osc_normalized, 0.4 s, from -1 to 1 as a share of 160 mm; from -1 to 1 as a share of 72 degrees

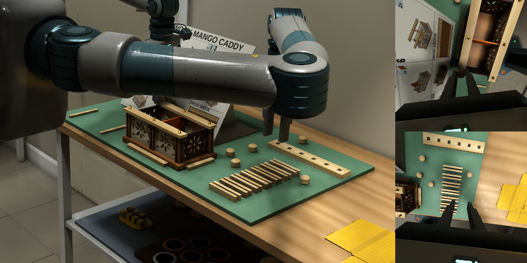R 514 -386 165, 0 0 -100, -1 -100 0, 38. L 527 54 127, 0 0 -100, -95 -31 -1, 24. Camera -596 -1293 747, 64 67 -38, 74 -67 5

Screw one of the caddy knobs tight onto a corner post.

[0.000, 0.001, 0.000, 0.000, 0.000, 0.000, 0.41, 0.002, -0.001, 0.000, 0.000, 0.002, 0.002, 0.44]
